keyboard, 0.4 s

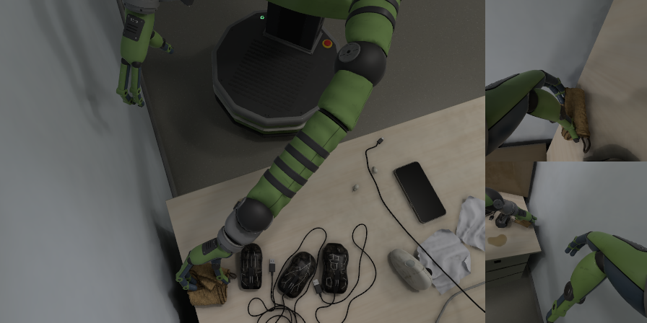R -192 658 405, 0 100 0, -44 0 -90, 118, tips 15 -28 141, 23 110 144, 6 110 144. L -86 921 -20, 0 78 -62, 99 9 12, 66, tips 15 1 145, 23 -80 144, 6 -80 144. Camera 945, 0 95 30, 100 0 0

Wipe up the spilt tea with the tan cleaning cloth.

L> f1 s1 x15 thumb 0 -6 1 index 0 8 0 middle 0 8 0
